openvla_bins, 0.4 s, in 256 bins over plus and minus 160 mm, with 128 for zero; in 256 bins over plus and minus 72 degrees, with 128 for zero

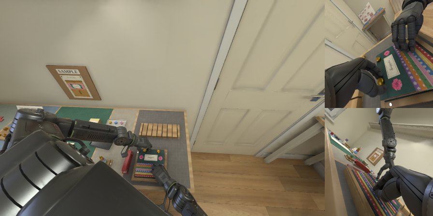R -52 332 652, -43 18 88, -51 -86 -7, 0, tips 8 35 102, 17 38 104, 3 42 107, -10 51 101, -23 40 92. L -102 247 720, -1 70 72, -97 16 -17, 23, tips 13 -21 105, 20 -57 106, 5 -57 106, -8 -34 55, -18 -33 49. Base. Head 33 46. Camera 739, 0 -69 -72

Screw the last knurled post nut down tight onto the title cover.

128 128 128 128 128 128 0 128 128 128 128 128 128 128 128 128 128 128 128 128 128 128 129 127 129 128 84 82 71 128 128 128 128 128 128 128 128 128 128 128 128 128 128 129 128 128 128 128 128
